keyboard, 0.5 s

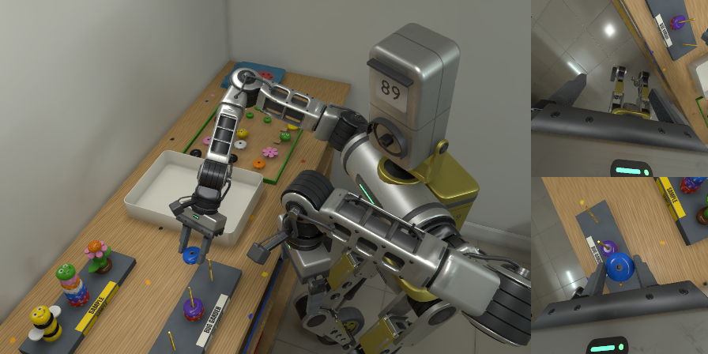R -175 887 666, -28 87 -41, -83 0 56, 48. L 63 670 448, 0 100 0, -33 0 95, 110. Base. Camera 1069, 0 69 73, 100 -1 0

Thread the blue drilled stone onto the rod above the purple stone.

R> d13 f8 s33 q6 x8
